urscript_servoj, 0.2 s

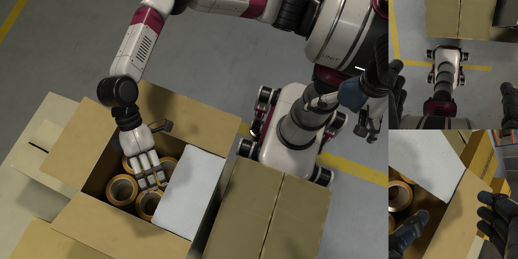R joints 133 60 40 74 -31 -53 -55, 644 -414 371, 52 52 -69, 49 48 73, 65, tips 0 -43 145, 23 41 146, 0 41 146, -23 41 146. L joints 139 7 82 81 138 97 -16, 387 -44 515, 0 0 -100, 0 -100 0, 126, tips 0 76 145, 23 -74 147, 0 -74 147, -23 -74 147. Torso joints 328. Camera 805 -235 1196, -36 -14 -92, -38 93 0
servoj([2.3150, 1.0436, 0.7062, 1.2854, -0.5415, -0.9257, -0.9538]) # right
rq_move(123) # right
set_thumb([0.000, -0.043, 0.145]) # right
set_index([0.023, 0.041, 0.146]) # right
set_middle([0.000, 0.041, 0.146]) # right
set_ring([-0.023, 0.041, 0.146]) # right
servoj([2.4222, 0.1137, 1.4366, 1.4111, 2.4071, 1.6852, -0.2813]) # left
rq_move(0) # left
set_thumb([0.000, 0.076, 0.145]) # left
set_index([0.023, -0.074, 0.147]) # left
set_middle([0.000, -0.074, 0.147]) # left
set_ring([-0.023, -0.074, 0.147]) # left
set_torso([0.328])

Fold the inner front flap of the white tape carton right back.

servoj([2.2767, 1.0386, 0.7401, 1.2656, -0.5051, -0.9596, -1.0240]) # right
rq_move(122) # right
set_thumb([0.000, -0.042, 0.145]) # right
